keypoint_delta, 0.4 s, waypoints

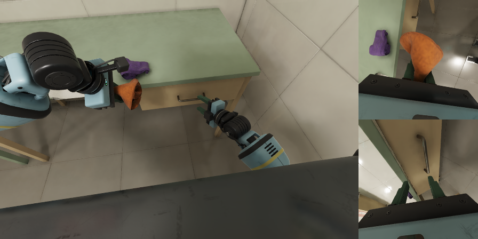R 96 530 417, -53 32 78, 3 93 -36, 50. L -182 349 304, 15 89 42, 13 41 -90, 18. Base. Head -8 58. Camera 1280, 0 85 53, 100 0 0

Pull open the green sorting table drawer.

R489544533510487506509490514 L500500500499496507501502492 E500500
